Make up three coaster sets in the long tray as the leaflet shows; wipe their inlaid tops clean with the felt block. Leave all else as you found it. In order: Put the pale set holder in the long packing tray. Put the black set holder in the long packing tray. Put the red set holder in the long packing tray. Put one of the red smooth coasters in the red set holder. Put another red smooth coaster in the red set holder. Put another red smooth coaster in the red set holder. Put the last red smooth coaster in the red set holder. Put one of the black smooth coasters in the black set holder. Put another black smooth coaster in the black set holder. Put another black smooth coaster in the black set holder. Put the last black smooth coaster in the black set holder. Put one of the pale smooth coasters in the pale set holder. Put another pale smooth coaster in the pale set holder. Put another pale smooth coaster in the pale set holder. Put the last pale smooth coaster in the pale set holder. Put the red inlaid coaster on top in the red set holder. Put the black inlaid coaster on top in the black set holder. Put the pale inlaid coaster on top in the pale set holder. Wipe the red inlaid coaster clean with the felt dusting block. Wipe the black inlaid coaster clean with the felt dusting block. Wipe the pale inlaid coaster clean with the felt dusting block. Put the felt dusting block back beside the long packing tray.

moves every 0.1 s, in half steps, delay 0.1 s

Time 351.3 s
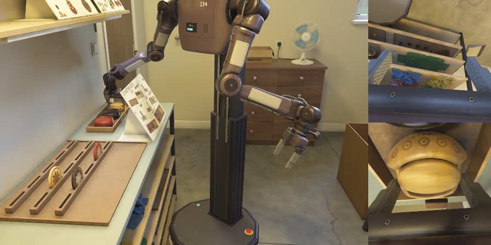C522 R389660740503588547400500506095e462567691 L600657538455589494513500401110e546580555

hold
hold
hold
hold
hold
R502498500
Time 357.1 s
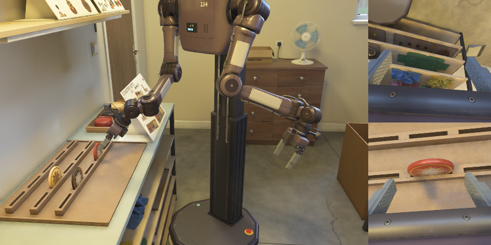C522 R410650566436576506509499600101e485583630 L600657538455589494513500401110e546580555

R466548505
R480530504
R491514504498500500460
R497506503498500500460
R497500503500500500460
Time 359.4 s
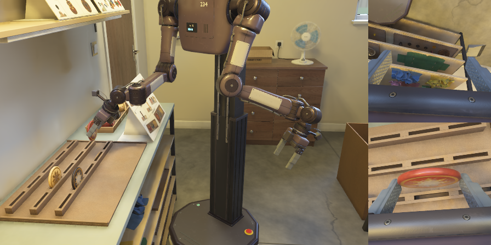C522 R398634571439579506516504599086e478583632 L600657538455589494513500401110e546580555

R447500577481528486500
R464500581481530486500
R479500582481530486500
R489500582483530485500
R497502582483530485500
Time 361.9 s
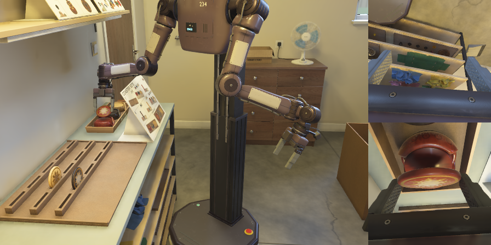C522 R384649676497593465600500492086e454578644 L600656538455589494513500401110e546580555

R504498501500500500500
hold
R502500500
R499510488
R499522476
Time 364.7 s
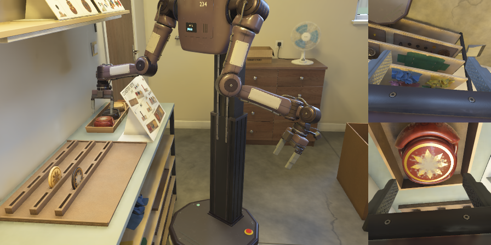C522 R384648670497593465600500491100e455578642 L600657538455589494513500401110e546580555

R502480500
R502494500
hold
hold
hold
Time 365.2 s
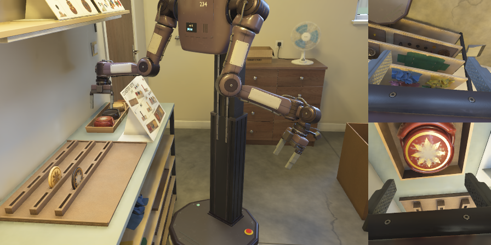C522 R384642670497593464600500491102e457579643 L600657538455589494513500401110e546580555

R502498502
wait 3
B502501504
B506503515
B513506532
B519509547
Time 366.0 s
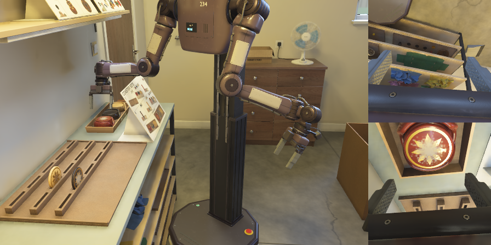C522 R383642666498593464600500493102e456579640 L601656538455589493515500401110e547580554

B523512558
B526514564
B527514566
B525513564
B522511556
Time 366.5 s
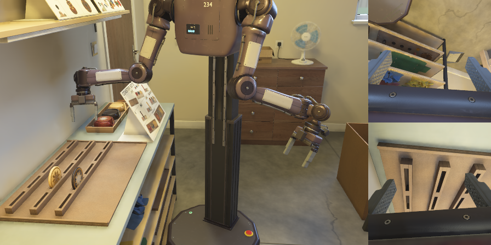C522 R374642616506593465599499515102e451579608 L615657539458589484536500407110e559580543

B517509545
B512506530
B505503514
hold
hold
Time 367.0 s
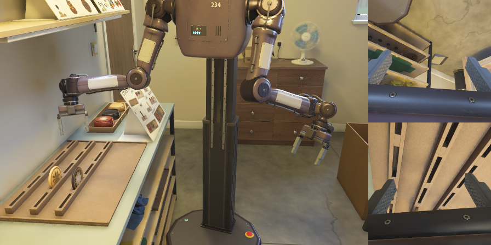C522 R375642582511594466596500529102e452579586 L625657542460589477550500413110e569580537

hold
hold
hold
hold
hold
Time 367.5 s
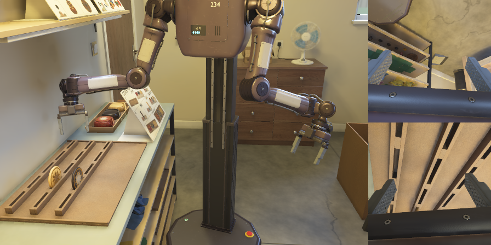C522 R375642583511593466596499529102e452579586 L624657542460589477550500413110e568580538

hold
hold
R505498493502496502500
R512498480505492507500
R521498463510484514500
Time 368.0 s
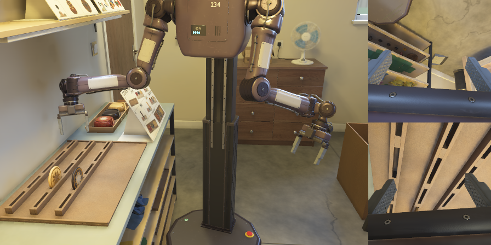C522 R375642583511594466595500530102e453579586 L624657542460589477550500413110e568580538

R529496450515478519500
R532496445517476519500
R532496443519474522500
R531496440519474522500
R531496438517474521500
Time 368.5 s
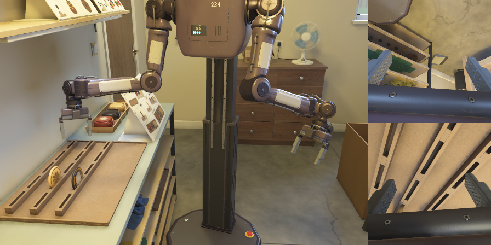C522 R382642569500598481586510549102e467583585 L625657542460589477550500413110e568580538

R529496440517474521500
R529496440517474521500
R531496440517474521500
R531498438517472521500
R529500438517472521500
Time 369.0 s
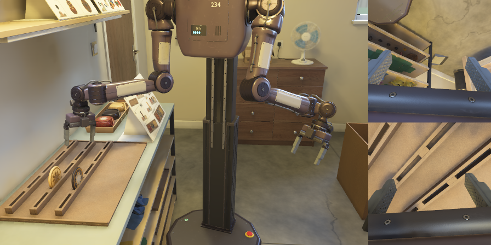C522 R390641552482598495568516571102e476585592 L625657542460589477550500413110e568580538

R529500438517474521500
R529500438517474521500
R530502436517474521500
R530502436517474521500
R530502436517474521500
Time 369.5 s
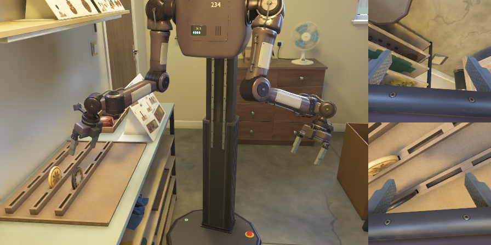C522 R398641534462592504545514588102e470585596 L625657542460589477550500413110e568580538

R530500436517472521500
R529500438517472521500
R529500440517474519500
R526500444515478519500
R520500457512484514500
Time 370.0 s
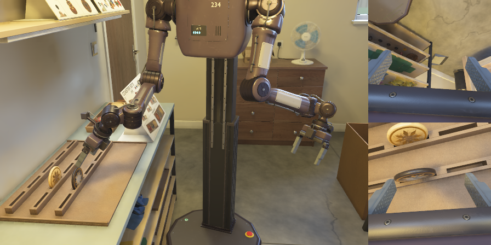C522 R407642517443582506518505598102e466583586 L625657542460589477550500413110e569580538

R513500474507488507500
R506498489
R502498500500498502500
hold
hold
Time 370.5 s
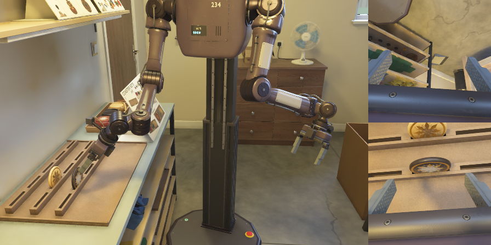C522 R410642510436577505509500600102e467582580 L625657542460589477550500413110e569580538

R500500502
hold
R498500502
R498500502
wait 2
R493510503
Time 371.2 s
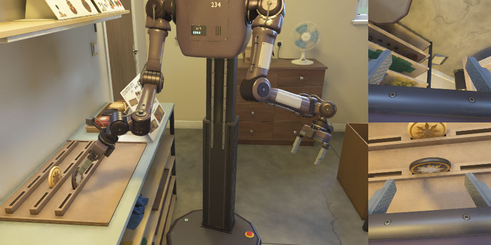C522 R409642510436576505509500600102e467582580 L625657542460589477550500413110e569580538

R485524503
R471546505
R460562505
R462560506
R469548505
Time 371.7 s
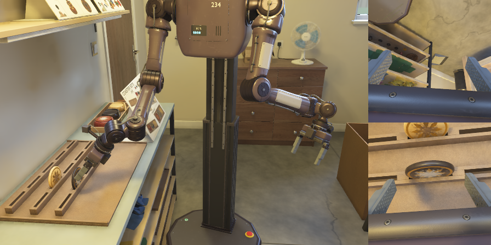C522 R404652510436576506509500600102e467581579 L625657542460589477550500413110e569580538

R479530504
R489514504500500500460
R493504503500500500460
R497500504498500500460
hold
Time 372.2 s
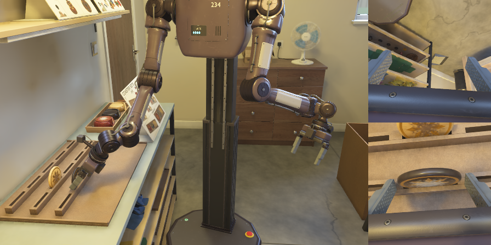C522 R398660511436576506509500600102e466580576 L625657542460589477550500413110e569580538

R500500502500500500460
R500500502500500500490
R500500502500500500490
R500500502500500500490
hold
hold
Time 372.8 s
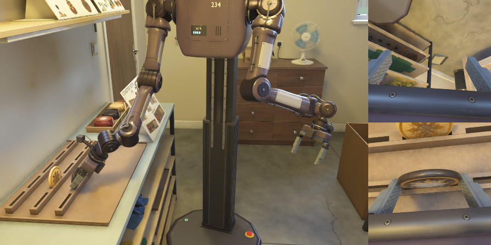C522 R398660511436576506509500600086e466580576 L625657542460589477550500413110e569580538

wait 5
R500482502
R500462502
R498430502
R497406506502500500500e477504524
R489400518503496496500e464502530
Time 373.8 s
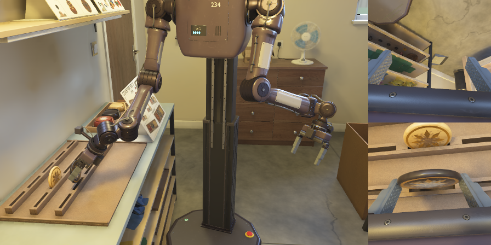C522 R398649511436577505509501600086e465581579 L625657542460589477550500413110e569580538

R477410537505494495500
R461442562508488491500
R449478582513482486500
R446496596513480484500
R454498602513478484500
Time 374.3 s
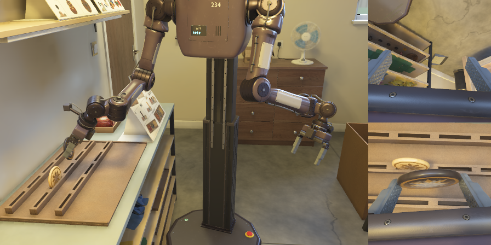C522 R389633525443582504497492600086e456582594 L625657542460589477550500413110e569580538

R465500608513476486500
R475500607513478486500
R485500609515478484500
R491500610515478484500
R499502611515478484500
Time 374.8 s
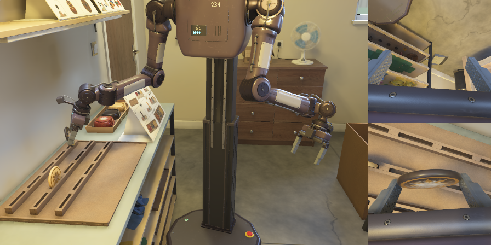C522 R381634555455589504473482595086e465583614 L625657542460589477550500413110e569580538

R504502614515478482500
R508502615513478482500
R508502613513476484500
R511504612515476484500
R513504612515478484500
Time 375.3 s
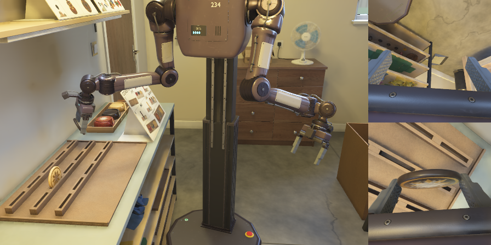C522 R382635586468595508449476583086e480584618 L625657542460589477550500413110e568580538

R513504612515478484500
R514506614515478482500
R514508614513478482500
R513510612513478484500
R511514612515478484500
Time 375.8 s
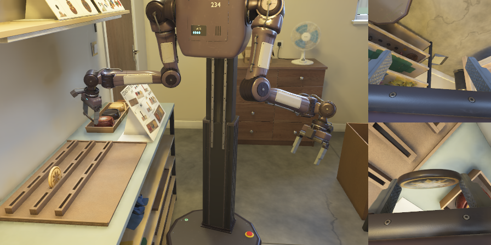C522 R385637617481597515429476566086e485584615 L624657542460589477550500413110e568580538

R510516614515478484500
R508518613515478484500
R509520611515478484500
R507518613515478484500
R507516613513478484500
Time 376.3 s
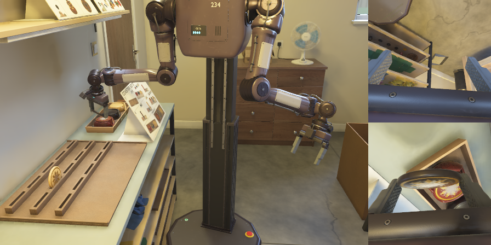C522 R387642648492596526413480545086e481583621 L624657542460589477550500413110e568580538

R505514612513476484500
R503514612515476484500
R501514612515478484500
R499512611515478484500
R495510609513478484500
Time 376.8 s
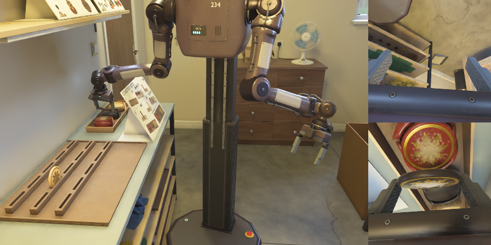C522 R387647679500592538403491523086e473578636 L624657542460589477550500413110e568580538

R496510601513478484500
R499506575510484490500
R500502549507490495500
R502500521
R503498505502498498500
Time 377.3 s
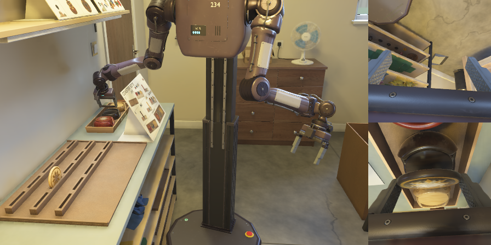C522 R386649700503588547400500508086e463569647 L624656543460589477550500413110e568580538

hold
hold
hold
hold
R503498496
hold
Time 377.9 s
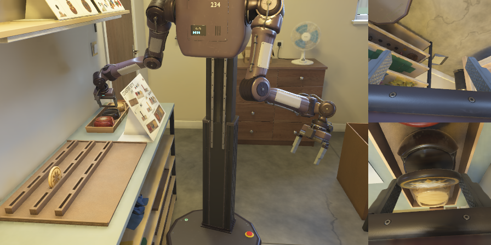C522 R386649700504588547400500507086e463569647 L624656543460589477550500413110e568580538

hold
hold
R504508513
R504520525
R503532527
R502538523
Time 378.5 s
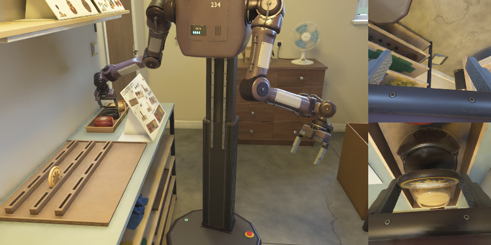C522 R386652703504588547400500507086e461568648 L624657542460589477550500413110e568580538

R503530515
R503516505500500500510
R504508501
hold
hold
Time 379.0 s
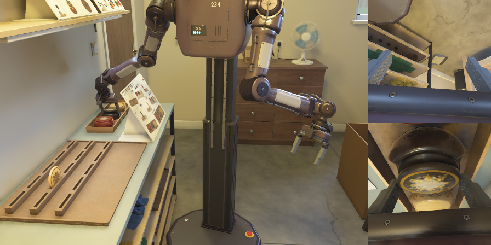C522 R386658706504588548400500507086e455566647 L624657542460589477550500413110e568580538

hold
hold
hold
hold
hold
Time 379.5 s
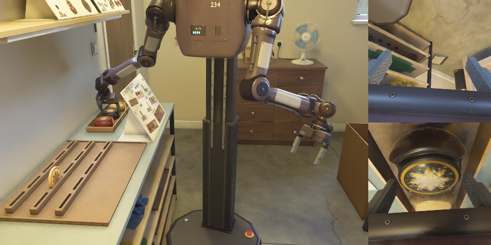C522 R386658706504588547400500507097e455566647 L624657543460589477550500413110e568580538

hold
R502484498
R497470491500502502505e521508498
R482468464495508507500
R463472431490514510500
R455478409490518512500
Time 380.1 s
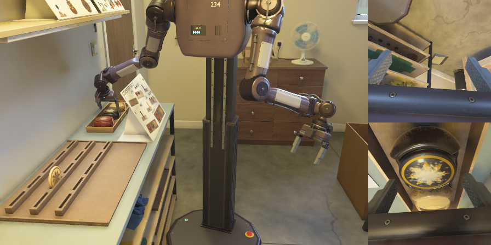C522 R384654703503589545401498510097e458568646 L625656543460589477550500413110e568580538

R457482399489520514500
R464484394487520514500
R472484392487522516500
R481482389487522516500
R489482388485522516500
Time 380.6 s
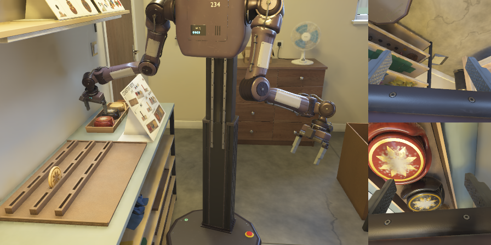C522 R374649675498594535405487529102e460575635 L624656542460589477550500413110e568580538

R495482389485522516500
R503480391487522516500
R509478390487522516500
R511478390485522516500
R513480391485522516500
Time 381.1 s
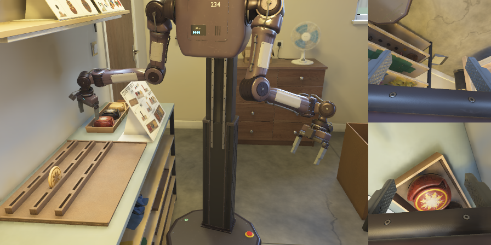C522 R373643644490597524417479551102e468582622 L624657542460589477550500413110e568580538

R515484391487522516500
R517488391487522516500
R519490394485522518500
R519494394485522518500
R519498392485522516500
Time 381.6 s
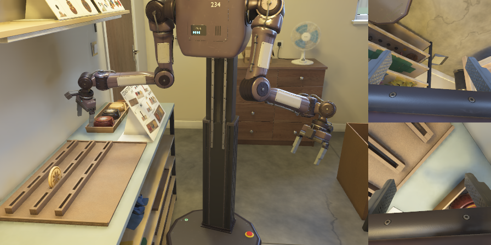C522 R377639613478597514433475570102e479584614 L624657542460589477550500413110e568580538

R519500392487522516500e516500501
R517500391487522516500e507500505
R517500393485522516500
R515500393485522516500
R515502393485522516500
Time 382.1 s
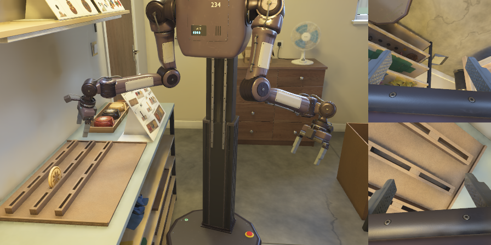C522 R382639583466594507455477586102e482584615 L625657542460589477550500413110e568580538

R513502393487522516500
R511502390487522518500
R509504392485522518500
R507504392485522516500
R505502391485522516500
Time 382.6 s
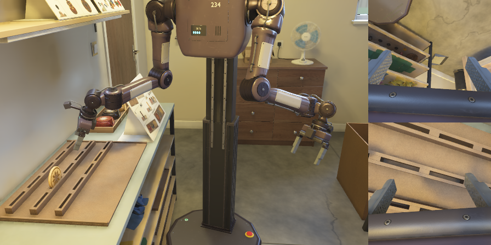C522 R386640552452588504478483596102e473585610 L624657542460589477550500413110e568580538

R505502391487522516500
R505504393487522516500
R504502399487522516500
R504502407487520514500
R502502431490514510500
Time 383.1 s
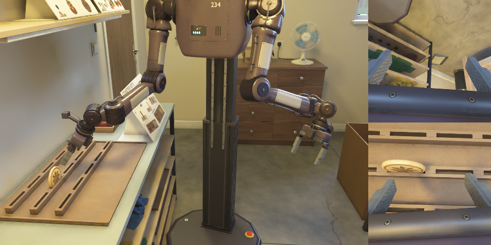C522 R387642523440580505501494600102e468583585 L625657542460589477550500413110e568580538

R503500458493508507500
R503500482
hold
hold
R500498502
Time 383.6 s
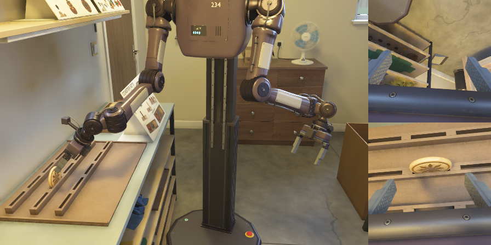C522 R387642511436577506509500600102e468580574 L625657542460589477550500413110e569580538

hold
hold
R499500504
R499498506
hold
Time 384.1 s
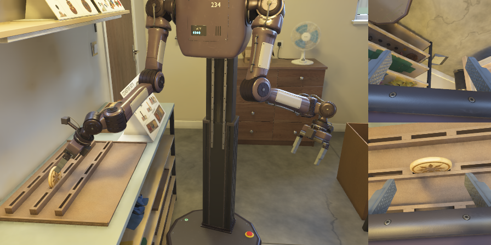C522 R387642511436577506509500600102e468580574 L625657542460589477550500413110e569580538

hold
R500500502
hold
R496504501
R491514503
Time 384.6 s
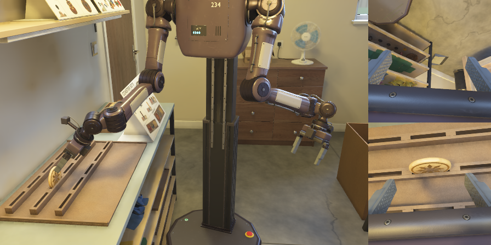C522 R387642512436577506509500600102e468580574 L625657542460589477550500413110e569580538

R481534505
R466556506
R460562507
R464554506
R475538504
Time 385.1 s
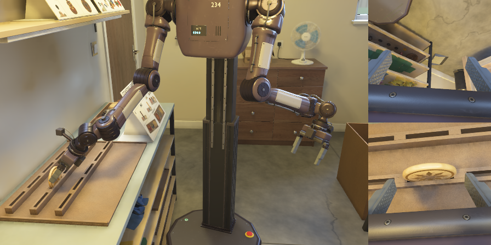C522 R379655513436577506509500600102e463577570 L625657542460589477550500413110e569580538

R485520503
R493508503500500500460
R497504504500500500460
R500500502498500500460
hold
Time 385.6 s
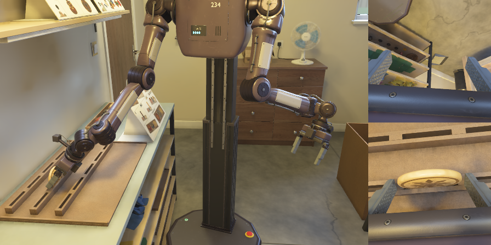C522 R376660513436577506509500600093e459574566 L625657542460589477550500413110e569580538

R502498502500500500460
R500496502500500500490
R500496502500500500490
R502498502500500500490
R502498502
hold
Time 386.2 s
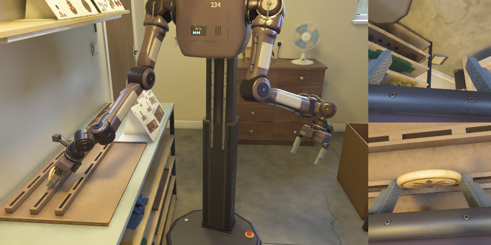C522 R376660513436577506509500600086e459574567 L625657542460589477550500413110e569580538

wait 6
R504484503
R504466503
R502440502
R501418504
R501408504
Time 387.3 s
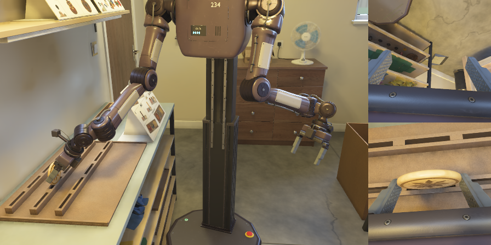C522 R376653513437577505509500600086e461577570 L624657542460589477550500413110e569580538

R500410502
R498432502
R500460502
R500480502
hold
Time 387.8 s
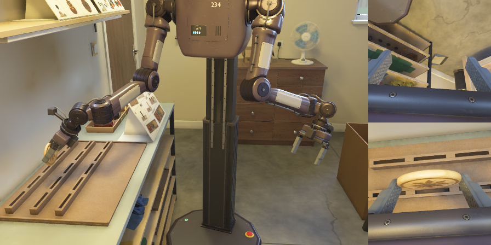C522 R376633513437577506509500600086e462578574 L625657542460589477550500413110e569580538

hold
hold
B497499497
B487495489
B474490478
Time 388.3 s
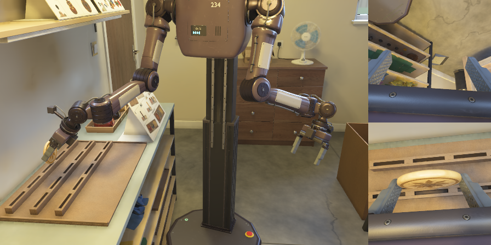C522 R375633515436577506510500600086e462578574 L624657542460589478549500413110e568580538

B461485468
B452482460
B446480456
B446480455
B449481457
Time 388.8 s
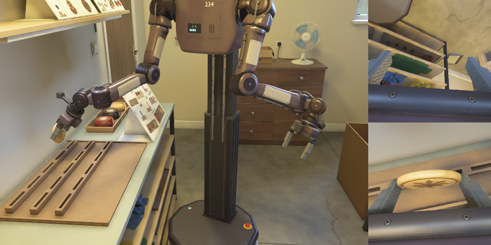C522 R366632566438577515524500597086e460579608 L616656558457589483536500407110e561580557

B456484463
B466487471
B479492482
B491496492
B493495493
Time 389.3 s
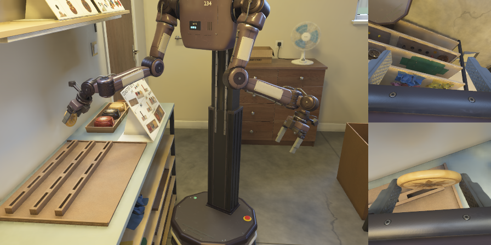C522 R364632605440577521534501594086e462578640 L612656570456589488526500403110e556580579

B485488484
B472479472
B462472462
B455467456
B452465454
